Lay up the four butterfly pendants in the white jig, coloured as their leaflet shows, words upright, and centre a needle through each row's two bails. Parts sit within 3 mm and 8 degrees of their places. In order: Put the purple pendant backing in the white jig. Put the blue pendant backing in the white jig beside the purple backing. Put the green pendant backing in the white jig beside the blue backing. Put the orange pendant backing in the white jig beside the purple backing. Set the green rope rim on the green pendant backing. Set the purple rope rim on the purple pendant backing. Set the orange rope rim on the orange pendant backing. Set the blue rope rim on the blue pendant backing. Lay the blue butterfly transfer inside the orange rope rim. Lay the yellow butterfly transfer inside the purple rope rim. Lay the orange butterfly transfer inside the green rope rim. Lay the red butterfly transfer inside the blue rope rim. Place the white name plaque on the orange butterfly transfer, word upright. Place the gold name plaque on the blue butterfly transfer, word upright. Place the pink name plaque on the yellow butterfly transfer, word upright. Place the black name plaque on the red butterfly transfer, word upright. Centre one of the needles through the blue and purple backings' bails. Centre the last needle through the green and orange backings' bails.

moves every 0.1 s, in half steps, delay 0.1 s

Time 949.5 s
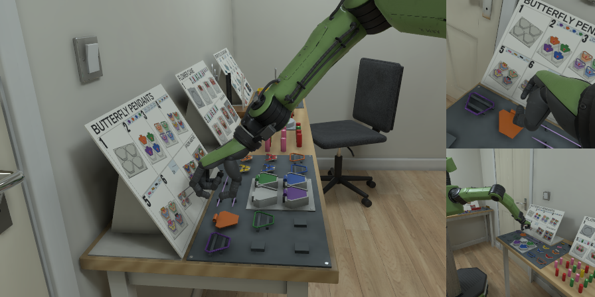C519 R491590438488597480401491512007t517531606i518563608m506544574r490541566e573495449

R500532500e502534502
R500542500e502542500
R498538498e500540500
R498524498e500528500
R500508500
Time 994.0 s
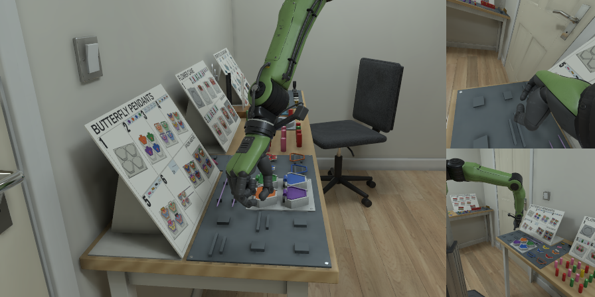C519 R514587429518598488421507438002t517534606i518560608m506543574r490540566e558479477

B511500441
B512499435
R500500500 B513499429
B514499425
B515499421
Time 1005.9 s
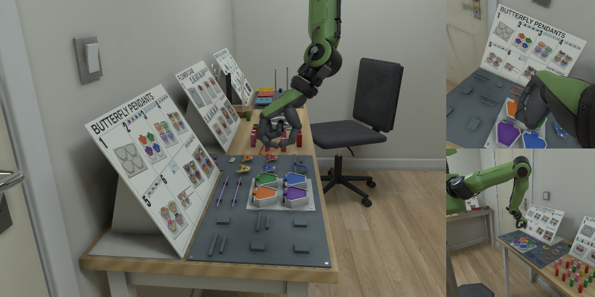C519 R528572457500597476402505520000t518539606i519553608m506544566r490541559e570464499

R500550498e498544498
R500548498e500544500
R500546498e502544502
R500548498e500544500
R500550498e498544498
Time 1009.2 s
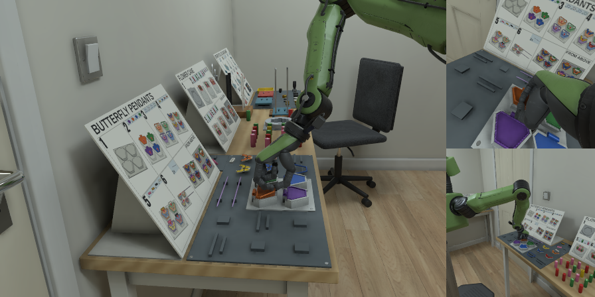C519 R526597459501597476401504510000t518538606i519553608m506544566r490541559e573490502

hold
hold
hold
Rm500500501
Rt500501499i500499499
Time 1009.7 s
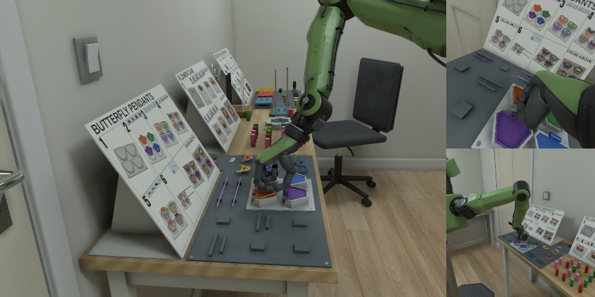C519 R526597458501597476401504510000t518538606i519553608m506544566r490541559e573490502

Rt500499500i500501500m500500499
Rt500498500i500502500m500500499
Rt500497500i500503500
Rt500497500i499505500m500500502r500499502
Rm500501504r500499505
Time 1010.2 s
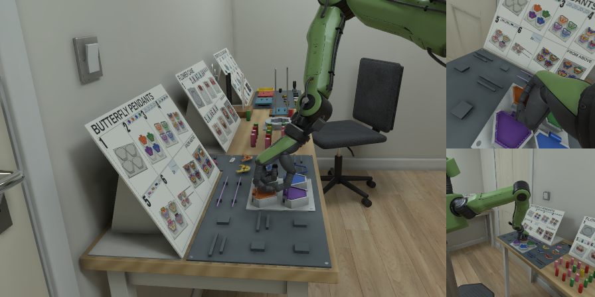C519 R526597458501597476401504510000t518536606i519556607m507544566r490541559e573490502

Ri499503500m500500506r500499505
Rm500500505r500500504
Rm500499504r500500503
Rm500500502
Rm500500502
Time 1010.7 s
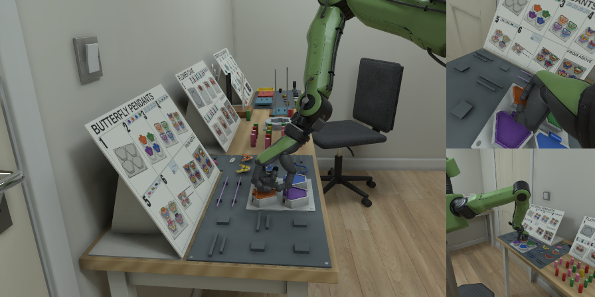C519 R526597458501597476401504510002t518535606i518560608m507543574r490540566e573490502

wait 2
R500496500
R500486500e500486500
R500472500e500472500
R500458500e503462504
R500448500e508458507
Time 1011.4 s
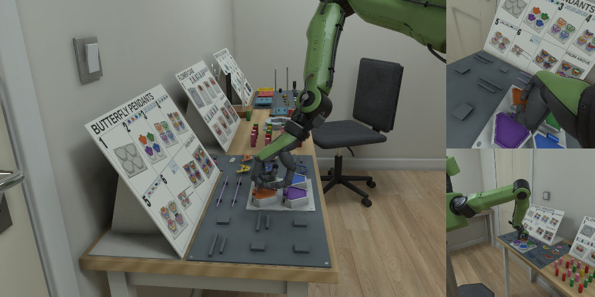C519 R525593458501597476401504510002t518535606i518560608m507543574r490540566e574484502

R502442502e510456508
R502446502e507456505
R502452502e500456500
R500452502e500454498
R500450502e500456500
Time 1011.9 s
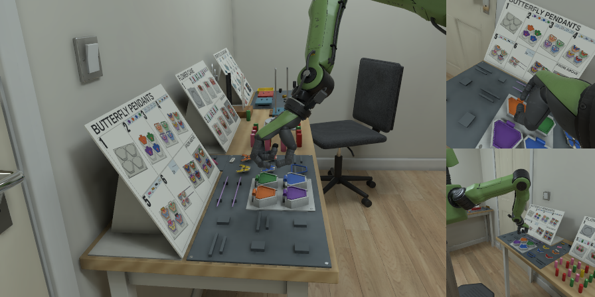C519 R526580458500597476401503510002t518535606i518560608m507543574r490540566e575472503

R502450502e500456500
R502452502e500456500
R502450502e500456500
R500454502e498454498
R500462502e490454492
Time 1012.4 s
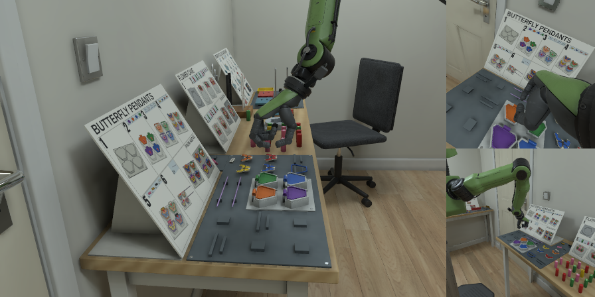C519 R525567458500597476400502510002t518535606i518560608m507543574r490540566e575459503

R502478502e491470494
R500492500
hold
hold
hold
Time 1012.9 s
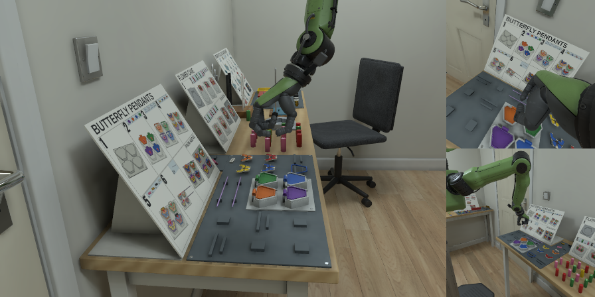C519 R526563459501597476401504510002t518535606i518560608m507543574r490540566e574456502

hold
R503512516502502500500t500499500
R506526538
R512540559502504500500
R521550571502506500500
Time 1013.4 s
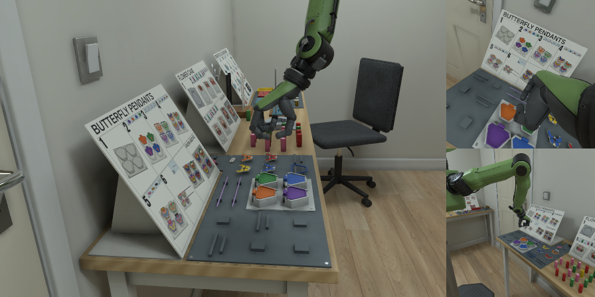C519 R527568466501597477401504512003t518534606i518560608m507543574r490540566e579462507

R528556576504506499500
R536558574506506499500
R541558569505506497500
R546558566505506497500
R552558563505506497500
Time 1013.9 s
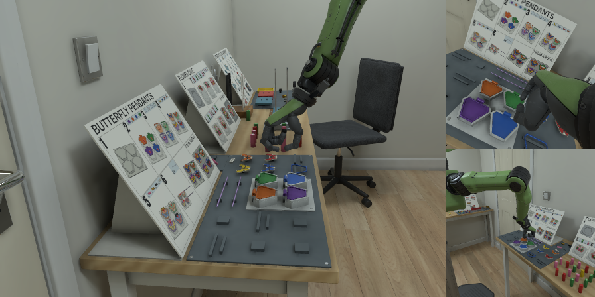C519 R537584485502598481402505517003t518534606i518560608m507543574r490540566e597478517

R555556560505506495500
R559552555505504495500
R559548547505504495500
R548538535505504495500
R534528524
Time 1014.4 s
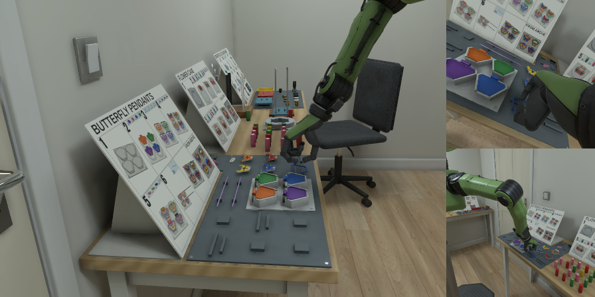C519 R552597499505599485403508522003t518534606i518560608m507543574r490540566e613489520

R517514513
hold
hold
hold
hold
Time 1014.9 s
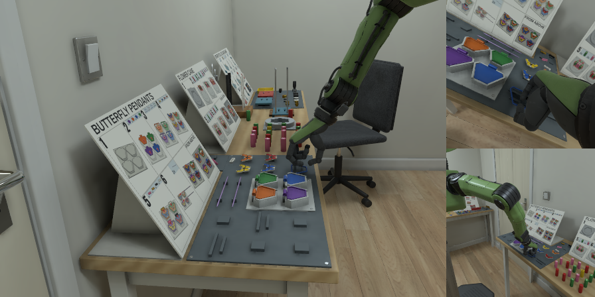C519 R554599501506599485403509522003t518534606i518560608m507543574r490540566e615491520

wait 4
R502504500497500505500
R504510499494498511500
R504512499494498511500
R502510500496498509500
R500510500497500507500
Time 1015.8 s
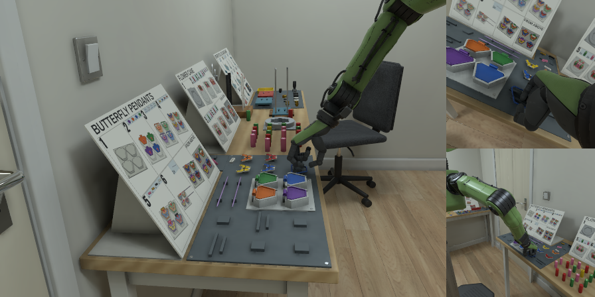C519 R554601501500598482402503521003t518534606i518560608m507543574r490540566e624498519

R500508500499500506500
hold
hold
hold
Rt500505500i501495500
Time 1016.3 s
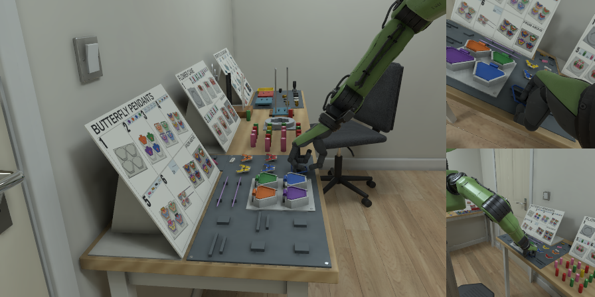C519 R554602501496598481402500520003t518534606i518560608m507543574r490540566e627501518

hold
hold
Ri500495500
Rt500501500
Rt500497500i500499500
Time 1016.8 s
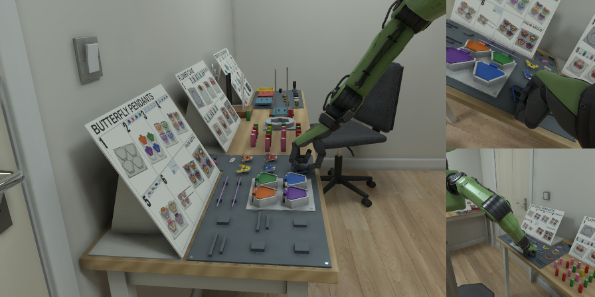C519 R554602501496598481402500520000t518538606i519554608m507543574r490540566e627501518

Rt500500499i500499499m500500499r500500499
Rt500505497i501495497m500500497r500500497
Rt500507497i501493497
Rt501506497m500500497r500500497
Rm500500497r500500497
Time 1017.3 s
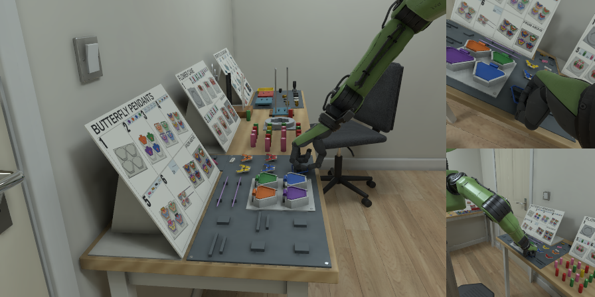C519 R554602501496598481402500520000t517537606i519552608m507543572r490540563e627501518

R500496500t501507496m500500497
R500484500m500500497r500500497e502486500
R500474498m500500497e502474500
R500472498m500500497r500501497e500474500
R500484500e502484500
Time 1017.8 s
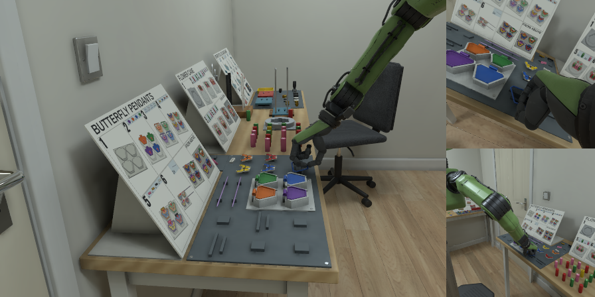C519 R554599501496598481402500520000t517537606i519552608m507544567r490540559e627497518

Rm500500497r500501498
R500500500
Rm500501498r500501499
hold
R500498498
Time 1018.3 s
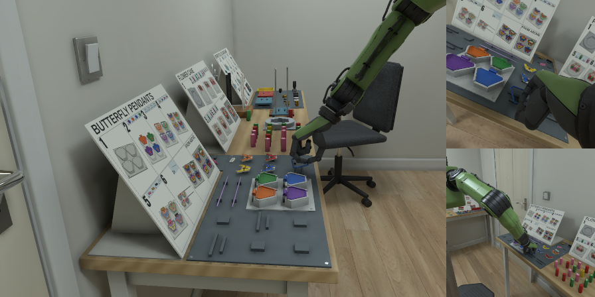C519 R554597501496598481402500520000t517537606i519552608m507544563r490542556e627496518

R493488485500502498500
R483474469499504496500
R475458448501506496500
R475446430503508493500
R483440418503508493500
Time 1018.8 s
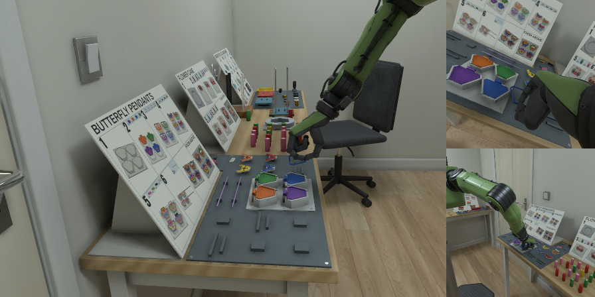C519 R550589490499598482403503525000t517537606i519552608m507545563r490542556e617487520

R493442416501508496500
R500452431499506496500
R506464450500504498500
R504480473500502498500
R502494489
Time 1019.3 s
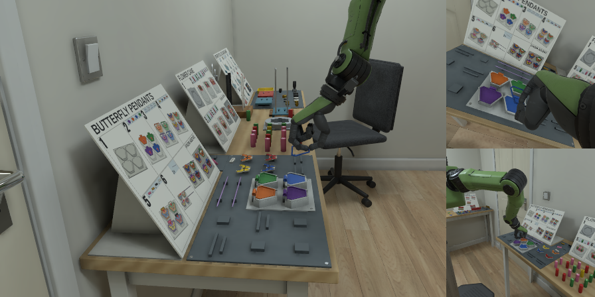C519 R549578475501599483405506530000t517537606i519552608m507545563r490542556e602477519

hold
R500500500500500500500
hold
hold
R500508498e500508500
R500522498e500524500
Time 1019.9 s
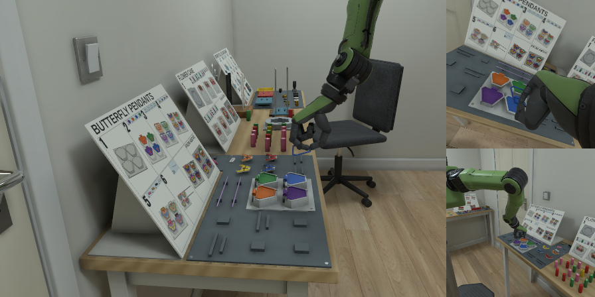C519 R549578474501598483405506530000t517537606i519552608m507545563r490542556e602477519

R500538500e500538500
R500550500e502544500
R500556498e502548502
R500554498e502546502
R497548496e500544500
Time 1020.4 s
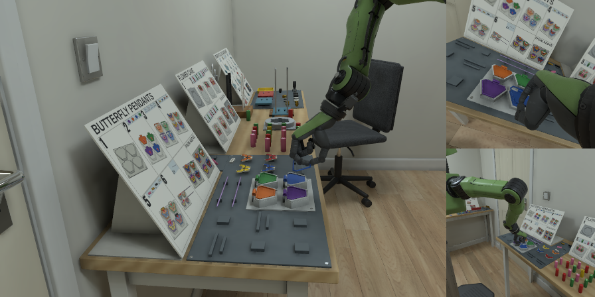C519 R550591475502598482405507529000t517537606i519552608m507545563r490542556e602489519

R497534496e496540499
R497516496e496520499
hold
hold
hold
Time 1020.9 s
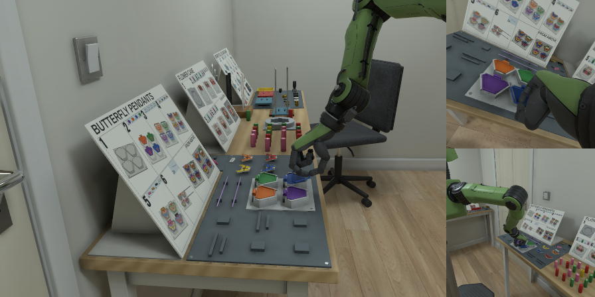C519 R549595474501598483405506530000t517537606i519552608m507545563r490542556e601494519

hold
hold
hold
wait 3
R491506506498500498500
R484510512493498497500
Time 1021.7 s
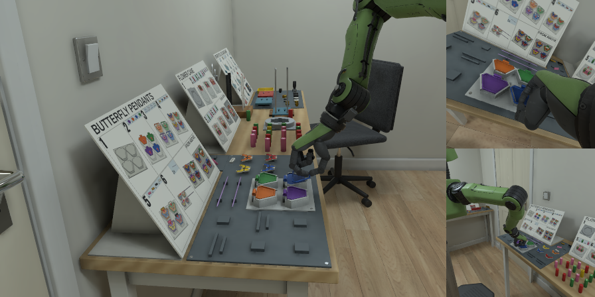C519 R549596475501598482405507530000t517537606i519552608m507545563r490542556e600493518

R486510511491498498500
R493508508493498497500
R499506504495498497500
R498504500
R498502498498500498500
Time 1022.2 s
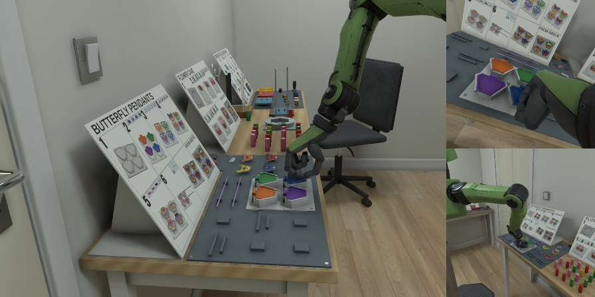C519 R547598476504597477404510527000t517537607i519552608m507545563r490542556e598492518

hold
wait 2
Rt501503498i501497498
Rt500499500i500499500
Rt500498500i500502500
Rt500497500i499503500
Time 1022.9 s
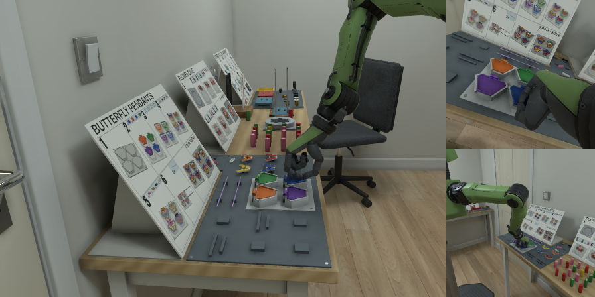C519 R547598476504597476404511527000t517537607i519552608m507545563r490542556e598492518

Rt500495500i499508500m500500502r500499501
Rt500498500m500499506r500499505
Rm500498507r500498506
Rt500501500m499499507r500499506
Rt500501500m499500505r500499505
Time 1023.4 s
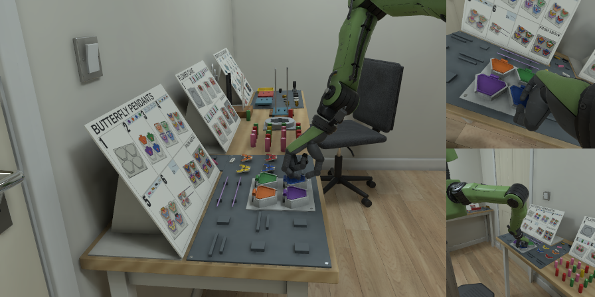C519 R547598476504597476404511527003t517533606i518560608m507543569r490541562e598492518

hold
hold
R502496500502500502500t500492500i499508499m500501502
R502492502507502505500t500491499i499510499
R499486504512506508500t500491500m500500501
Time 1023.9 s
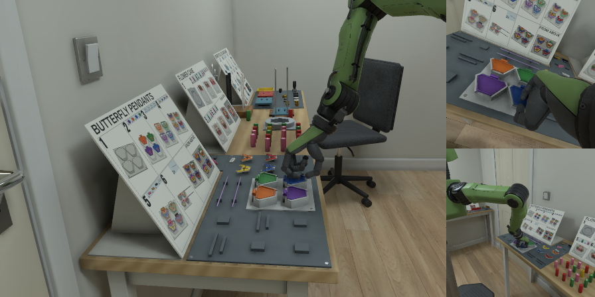C519 R547597476503597477404510528008t517530606i518564608m506544574r490540566e599492518

R491482514516508509500
R473490536516506509500
R458502562512502508500
R450510576507498503500
R452512582500496500500
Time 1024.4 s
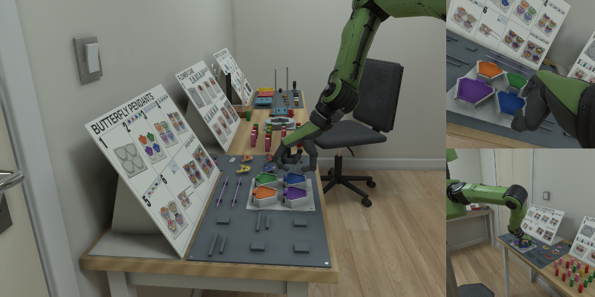C519 R540596487496599489405499532018t517524606i517570607m506543574r490540566e600492518

R456510581496494499500
R465502575496494499500
R473498559498494498500
R482496543498496498500
R490496522
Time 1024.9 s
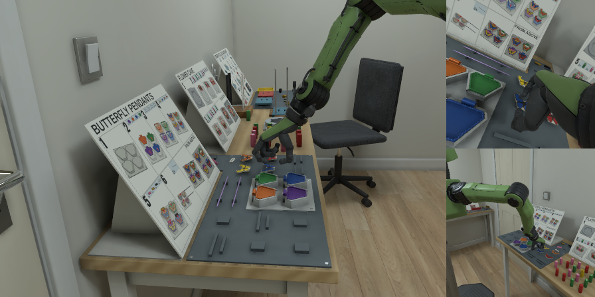C519 R530597505498599486404502527018t517524606i517570607m506543574r490540566e597490517

hold
hold
hold
R500504498
R500512498e500512500
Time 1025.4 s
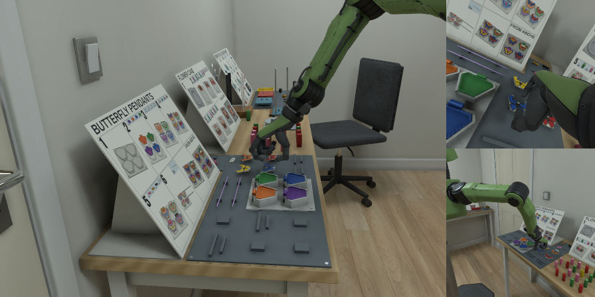C519 R530597507498599486404502527018t517524606i517570607m506543574r490540566e597490517

R500518500e500518500
R500514500e500514500
hold
hold
hold
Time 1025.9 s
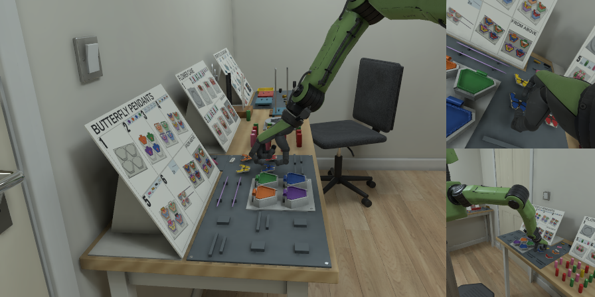C519 R530600507498599486404502527018t517524606i517570607m506543574r490540566e597493517

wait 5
R500502500
R500512500e500512500
R500518500e500518500
R500516500e500516500
hold
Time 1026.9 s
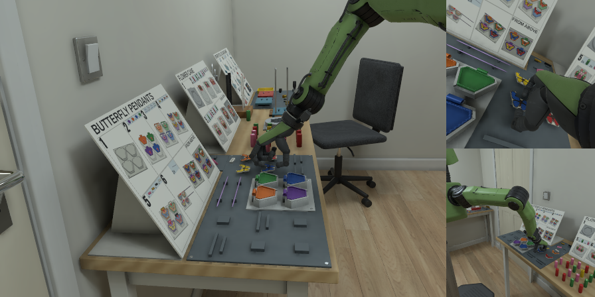C519 R530602507498599486404502527018t517524606i517570607m506543574r490540566e597496517

hold
hold
Rt500505500i500496501
hold
Ri500495500
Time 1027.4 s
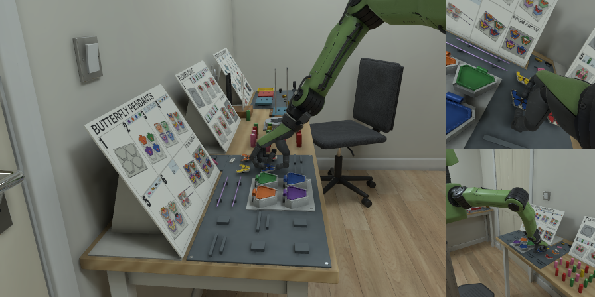C519 R530603507498599486404502527015t517526607i517568608m506543574r490540566e597496517

Rt500502500i500496500
hold
Rt499497499i500499499
Rt500500499i501497498m500500499r500500499
Rt500503498i501495497m500500497r500500497
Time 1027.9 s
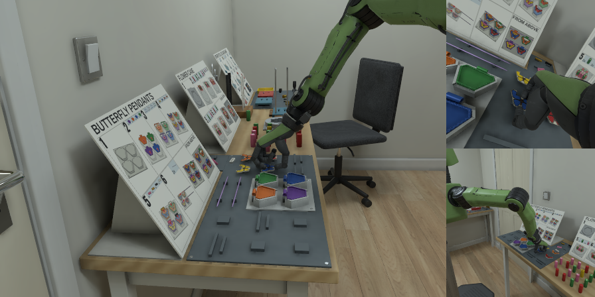C519 R530603507498599486404502527012t517527606i517565608m506543574r490540566e597496517

Rt501506498i501493497
Ri501494498m500500497r500500497
Rt501505499m500500497r500500497
Rt500505498m500500497
Ri500495499m500500497r500500497
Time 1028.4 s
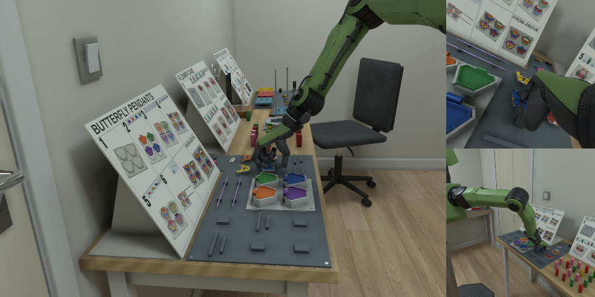C519 R530603507498599486404502527009t518529606i518562607m506543569r490540561e597496517

R500496498t500503498i500496499m500500497r500501497
R500486498i500497500m500500497e500484500
R500474500t500502498r500501499e500474500
R502472500t500501499i501498500m500501499r500501500e500472500
R502482500t499500499i500498500m500501501r500501501e500484500
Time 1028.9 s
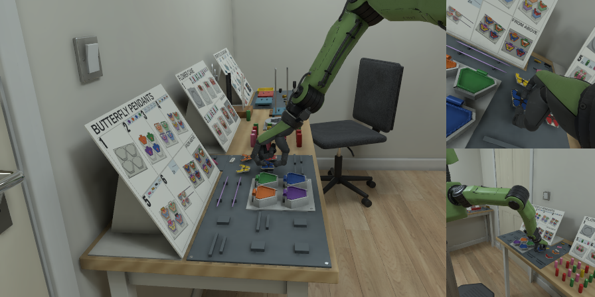C519 R529599507498599486404502527009t518529607i518563608m506543565r490541558e597491517

Rt499499499m500500503r500500502
Ri500499500m500500504r500499503
Rt500500499i500499499r500499503
Rt500501499i500498499m500500502r500500503
R500498498t500502499r500500501
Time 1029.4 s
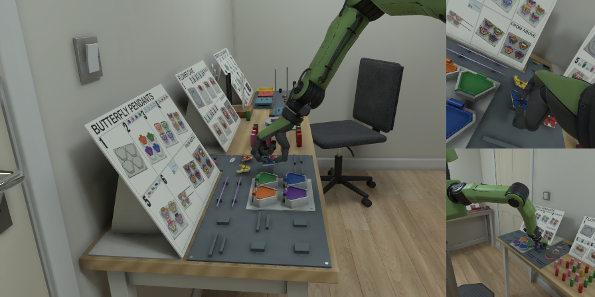C519 R530598507498599486404502527011t517528606i518563608m506544569r490541561e597491517

R491492486t501503499i501497499m500500499r500500499
R481484467m500500497r500501498
R472474445500498502500i501496499r500501498
R468464427r500501498
R468458415498496502500t499502499i500497499r500500499
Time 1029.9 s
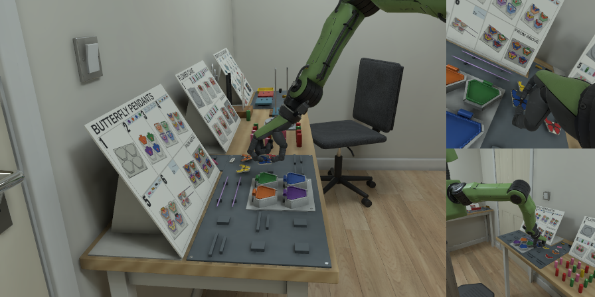C519 R525594498497599486404501526009t518529607i518563608m506544567r490542560e588485514

R475458409498496502500t499501499m500500501r500499500
R483458408499496504500i500498500m500500502r500499502
R491460406499496504500t500500499m500500503
R499460408496496503500m500500503r500500503
R506464411496496503500i500498499
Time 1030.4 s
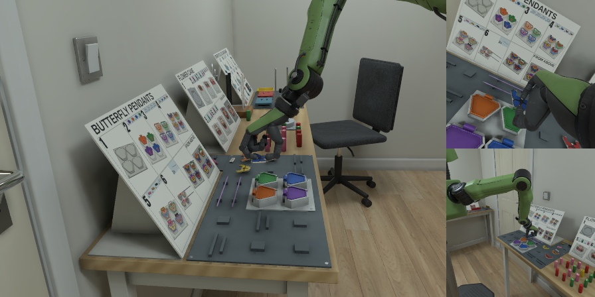C519 R520582474496599485403499523010t517528607i518563609m506544569r490541561e572472502

R510470429i500499499m500500502r500500502
R512478449498498502500m500500502
R508488472r500499501
Rt500501499i501498499
Rt500502499i501497499m500500499
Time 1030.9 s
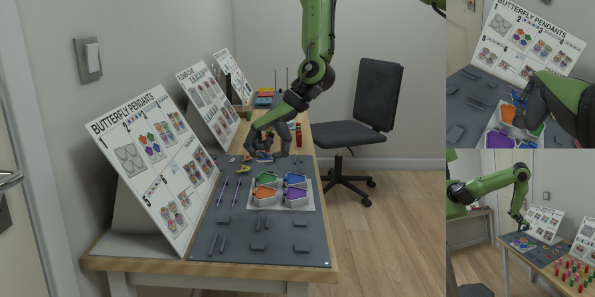C519 R522577460495599484402498522010t517528607i518563608m506543572r490540564e565466494

Rr500501499
Ri500497499m500500498r500501498
R500506500m500500498e505508503
R500520500t500501499e503524504
R500538500i500498500e498536498
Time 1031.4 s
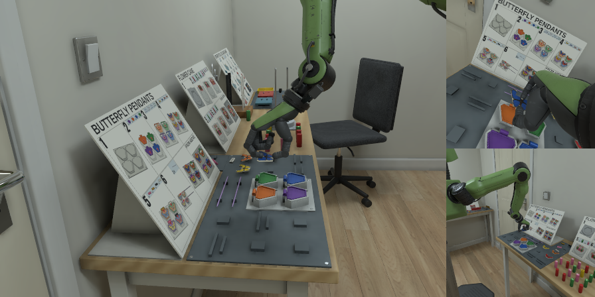C519 R522578460494598484402498522009t517529607i518563608m506543570r490541562e566468494

R500550500m500500501r500500501e492544491
R500558498t500500499m500500502e487546488
R500554498i500498499e490546490
R500548498m500500502r500499501e497544496
R500538500498498502500e508544509
